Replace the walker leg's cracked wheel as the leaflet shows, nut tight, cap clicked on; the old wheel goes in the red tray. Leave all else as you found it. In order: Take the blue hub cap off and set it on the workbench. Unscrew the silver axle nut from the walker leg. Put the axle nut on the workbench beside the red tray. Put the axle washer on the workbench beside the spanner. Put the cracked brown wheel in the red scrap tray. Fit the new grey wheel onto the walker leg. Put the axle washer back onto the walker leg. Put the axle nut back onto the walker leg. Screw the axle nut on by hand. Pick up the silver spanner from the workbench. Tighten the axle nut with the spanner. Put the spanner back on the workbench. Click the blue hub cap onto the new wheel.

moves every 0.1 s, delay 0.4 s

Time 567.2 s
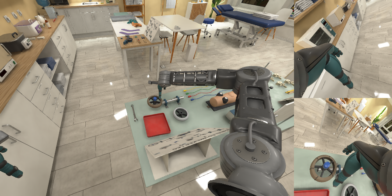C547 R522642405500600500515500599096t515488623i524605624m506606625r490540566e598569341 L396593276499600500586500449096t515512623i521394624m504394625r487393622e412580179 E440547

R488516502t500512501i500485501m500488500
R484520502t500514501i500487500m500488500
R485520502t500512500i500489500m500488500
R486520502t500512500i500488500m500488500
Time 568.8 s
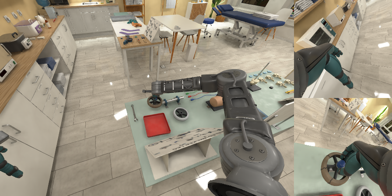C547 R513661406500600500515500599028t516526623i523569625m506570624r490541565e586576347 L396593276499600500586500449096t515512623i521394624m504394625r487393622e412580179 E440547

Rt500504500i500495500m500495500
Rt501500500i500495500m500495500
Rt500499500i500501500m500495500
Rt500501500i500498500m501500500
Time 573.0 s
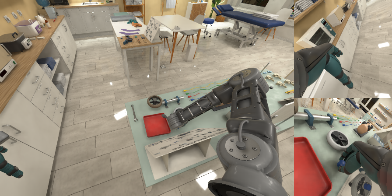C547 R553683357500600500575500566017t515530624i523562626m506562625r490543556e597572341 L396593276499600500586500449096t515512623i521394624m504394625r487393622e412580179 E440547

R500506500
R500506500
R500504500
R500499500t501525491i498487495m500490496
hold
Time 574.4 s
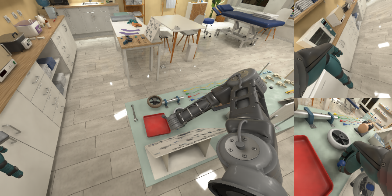C547 R553686357500600500575500566017t514530624i524562625m506562625r490543556e596573342 L396593276499600500586500449096t515512623i521394624m504394625r487393622e412580179 E440547

Rt501489500i500513500m500513500r500499505
Rt501493500i500509500m500509500r500498506
Rr500498506
Rr500499505
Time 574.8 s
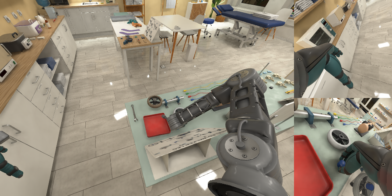C547 R553686357500600500575500566024t514526624i524565626m506565625r490543556e596573342 L396593276499600500586500449096t515512623i521394624m504394625r487393622e412580179 E440547

hold
R500499500
R500497500r500500501
R500491501
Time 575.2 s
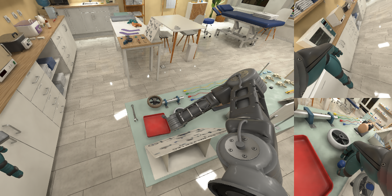C547 R553686357500600500575500566043t515517624i524576626m506576625r490540563e596573342 L396593276499600500586500449096t515512623i521394624m504394625r487393622e412580179 E440547

R500483501
R500476500
R501473499
R500478500
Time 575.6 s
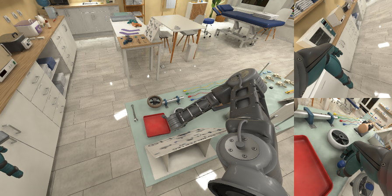C547 R553685357500600500575500566044t515517624i524576626m506576625r490540566e597572341 L396593276499600500586500449096t515512623i521394624m504394625r487393622e412580179 E440547

R500489500
hold
R500500500
hold
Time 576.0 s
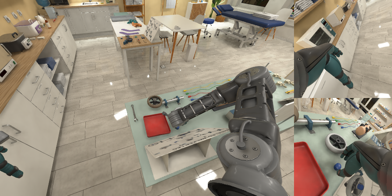C547 R553675357500600500575500566044t515517624i524576626m506576625r490540566e602567338 L396593276499600500586500449096t515512623i521394624m504394625r487393622e412580179 E440547

Ri500501500
Rt500494501i498508501m500492497
Rt500484501i495518501m499475480
Rt500476499i493521499m500472464
Rt500477497i494520497m501480459
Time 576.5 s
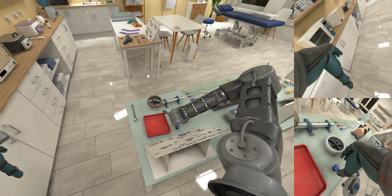C547 R553673357500600500575500566044t515517624i524576626m506576625r490540566e602567337 L396593276499600500586500449096t515512623i521394624m504394625r487393622e412580179 E440547

Ri496512497m501494475
Rm500497489
Rt500498500m500499494
hold
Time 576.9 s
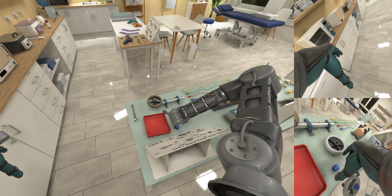C547 R553673357500600500575500566064t515494624i517600625m506546589r490540566e602567337 L396593276499600500586500449096t515512623i521394624m504394625r487393622e412580179 E440547

hold
hold
hold
hold
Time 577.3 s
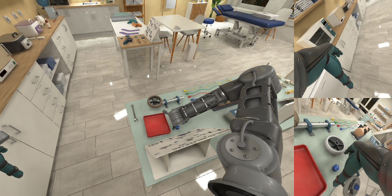C547 R553673357500600500575500566070t515487623i515602625m506544575r490540566e602567337 L396593276499600500586500449096t515512623i521394624m504394625r487393622e412580179 E440547

hold
R499497502500501500500t500503501i500499501
R492483511500503500500t500516501i499488500
R484467520500504500500t500514501
R479461526500505500500t500511499i500489494
R477464528500505499500t500507495i501488484
R474473531500506499500t501511488i501489484
R472481534500507500500t501511484i501490489
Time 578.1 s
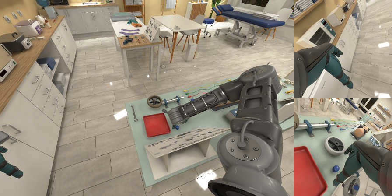C547 R551668360500600500577500564056t515498625i515594626m506544575r490540566e603566337 L396593276499600500586500449096t515512623i521394624m504394625r487393622e412580179 E440547

R469489537500508500500t501509487i502490496
R467496540501508500500t501511493i502489499
R466501541501508500500t501509498i501495500
R467503541501509500500t501509500i500497501
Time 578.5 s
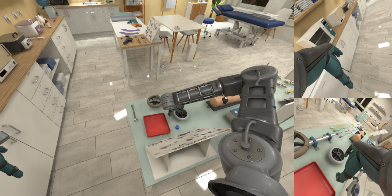C547 R540655372500600500582500558034t516512616i516578609m506544575r490540566e598569340 L396593276499600500586500449096t515512623i521394624m504394625r487393622e412580179 E440547

R468507541501508500500t499501499i500496499m500500499r500500499
R468512539501508500500t500498500i500498500r500500501e454516511
R474516531501506500500t500501500r500500501
R481518524501504500500m500500501
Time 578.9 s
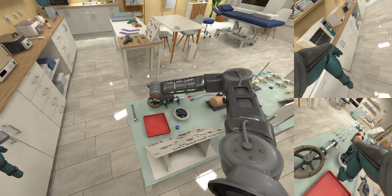C547 R527653389500600500588500547016t517524606i518568607m506544575r490540566e582577348 L396593276499600500586500449096t515512623i521394624m504394625r487393622e412580179 E440547

R491521513501502500500t500506498i501494498m500500499r500500498
R498520504t501501500i500501500m500500501r500500499
R501513500
Rt500499501i499503501m500500501r500500501
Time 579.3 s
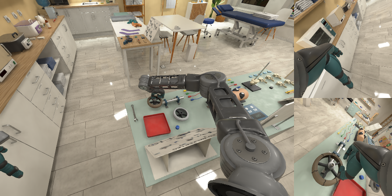C547 R515658404500600500593500538014t517526607i518566608m506544574r490540567e565584351 L396593276499600500586500449096t515512623i521394624m504394625r487393622e412580179 E440547

hold
hold
Rt500504498i501496498m500500499r500500499
Rt500501500i500499500m500500499r500500499
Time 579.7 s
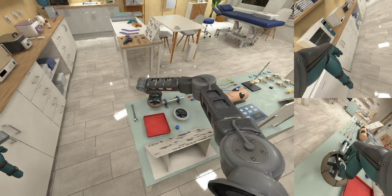C547 R514665406500600500593499536011t518528606i518566608m506544574r490540566e562586351 L396593276499600500586500449096t515512623i521394624m504394625r487393622e412580179 E440547

Rt501505498i501495498m500500499r500500499
Rt501509497i501492497m500500497r500500497
Rt500501500i500498500m500500501r500500501
Rt499496502i499504502
R500501500
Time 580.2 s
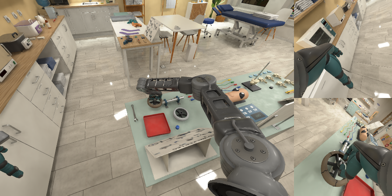C547 R513665406500600501593500537009t517530606i518564607m506543574r490540565e562586351 L396593276499600500586500449096t515512623i521394624m504394625r487393622e412580179 E440547

R500503500t500497501
R499505500
R499506500
R500506500
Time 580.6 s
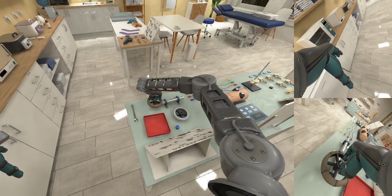C547 R513665406500600501593500537006t517532606i518563607m506543574r490540566e562586351 L396593276499600500586500449096t515512623i521394624m504394625r487393622e412580179 E440547

R500505500
R500505500
R500500500
R501499499
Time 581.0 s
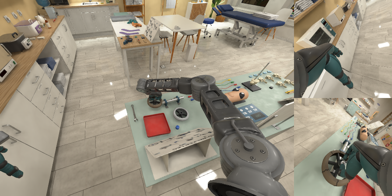C547 R513667406500600501593500537009t518530606i518564608m506543574r490540566e561587351 L396593276499600500586500449096t515512623i521394624m504394625r487393622e412580179 E440547

Ri500499501
hold
hold
hold
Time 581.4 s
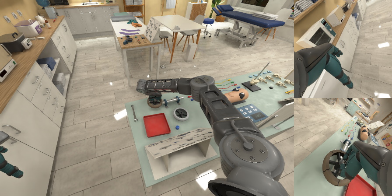C547 R513667406500600501593500537009t517530606i518564607m506543574r490540566e561587351 L396593276499600500586500449096t515512623i521394624m504394625r487393622e412580179 E440547

hold
R500499500499500500500t500505500i501495500
hold
Ri501495500
Rt500498500i500495500
Ri500499500
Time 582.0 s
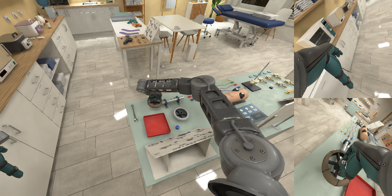C547 R513667406500600500593500537007t518531606i518563608m506543574r490540566e561587351 L396593276499600500586500449096t515512623i521394624m504394625r487393622e412580179 E440547

Rt500501498i500498498m500500499r500500499
Rt501506497i501495496m500500497r500500497
Rt501508497i501493496
Ri501494497m500500497r500500497
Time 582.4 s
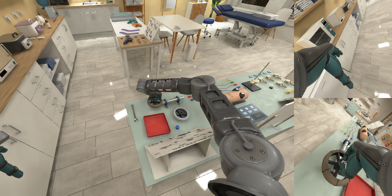C547 R513667406500600500593500537004t517531607i518558609m506543574r490540566e561587351 L396593276499600500586500449096t515512623i521394624m504394625r487393622e412580179 E440547

Rt501507497i502492496m500500497r500500497
Rm500500497r500500497
Ri501492496m500500497r500500497
Rm500500497r500501497
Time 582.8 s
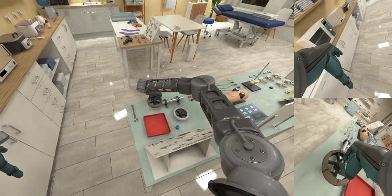C547 R513667406500600500593500537002t518533606i518557608m506543571r490540563e561587351 L396593276499600500586500449096t515512623i521394624m504394625r487393622e412580179 E440547

R500500501500497500500
R500500501500477501500m500500497r500501498
R501501501500456501500
R501501501500445500500
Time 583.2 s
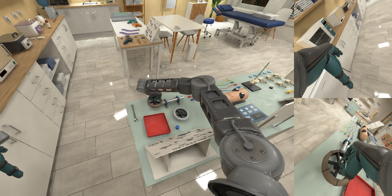C547 R513667406500600500593500537002t518534606i518557608m506544567r490541559e561587351 L396593276499600500586500449096t515512623i521394624m504394625r487393622e412580179 E440547

R501501502499443500500m500501498r500501499
R500501501499442501500
R500501501500443501500
R500501501500447501500
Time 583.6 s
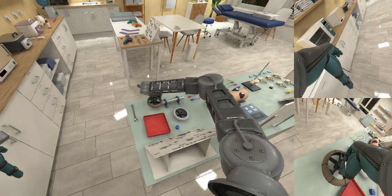C547 R513667406500600500562500578002t518534606i518557608m506544564r490541557e573583350 L396593276499600500586500449096t515512623i521394624m504394625r487393622e412580179 E440547

R500501500499452500500
R500501500499459500500
R500501500499468501500
R500502499500474501500
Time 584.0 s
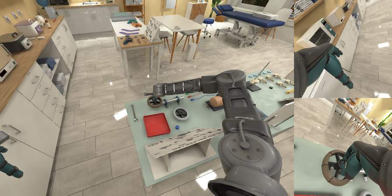C547 R513666407500600500486500599002t518533606i518557608m506545563r490542556e589576345 L396593276499600500586500449096t515512623i521394624m504394625r487393622e412580179 E440547

R500502499500477501500
R500502499499477500500
R500501499499481500500
R500501499500489500500
